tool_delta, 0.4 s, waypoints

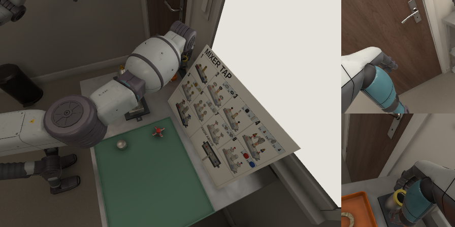R 79 562 665, -1 100 6, 45 -5 89, 48, tips 21 23 153, 34 92 154, 9 92 155. L -435 414 995, 0 100 0, -91 0 -41, 119, tips 22 14 152, 30 -130 154, 6 -130 154. Base. Camera 618, 2 85 52, 100 -2 0

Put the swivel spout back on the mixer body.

R501500499500500500472t500509501i500493500m500493500 L500500500 B500500500
